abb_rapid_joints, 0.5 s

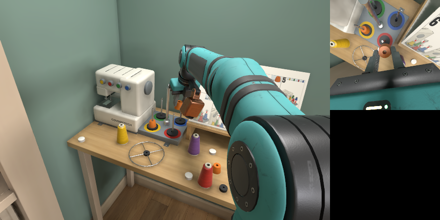R joints 63 2 97 6 62 164, 395 -604 214, 22 -25 -94, -74 -67 0, 30. Base. Camera 164 133 632, 32 -80 -51, -92 -39 4
MoveAbsJ [62.7,2.1,97.3,5.7,61.7,163.6], vmax, fine, tool0;
g_MoveTo 30.3;
Set_base [0.0,0.0,0.0];

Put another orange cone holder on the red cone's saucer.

MoveAbsJ [61.4,4.6,97.9,5.7,58.1,164.5], vmax, fine, tool0;
g_MoveTo 24.7;
Set_base [0.2,0.0,0.0];
